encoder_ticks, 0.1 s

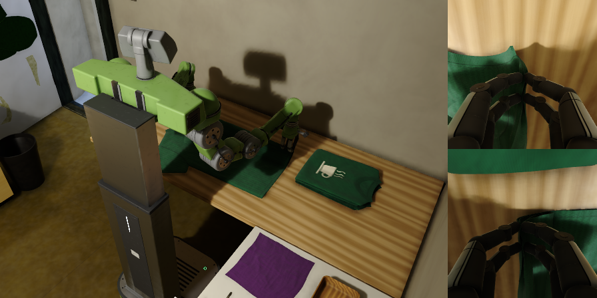R joints 13 23 42 43 133 131 -60, 619 -314 78, 5 0 -100, -100 0 -5, 0, tips 18 -9 145, 18 6 143, -18 8 144, -18 -8 144. L joints 12 22 39 47 131 134 -61, 617 304 78, 5 0 -100, 100 0 5, 0, tips 18 9 144, 18 -7 143, -18 -8 144, -18 9 144. Torso joints 665. Base. Camera -794 -900 1305, 63 44 -64, 57 -82 0
2191,2304,2524,2538,3558,3544,1362,0,18,-9,145,18,6,143,-18,8,144,-18,-8,144,2180,2302,2494,2588,3538,3573,1353,0,18,9,144,18,-7,143,-18,-8,144,-18,9,144,665,0,0,2048

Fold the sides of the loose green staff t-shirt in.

2191,2300,2528,2540,3556,3546,1360,0,18,20,125,18,-32,113,-18,-32,112,-18,32,113,2180,2298,2498,2590,3536,3576,1351,0,18,-20,125,18,31,113,-18,32,113,-18,-32,114,665,21,0,2048
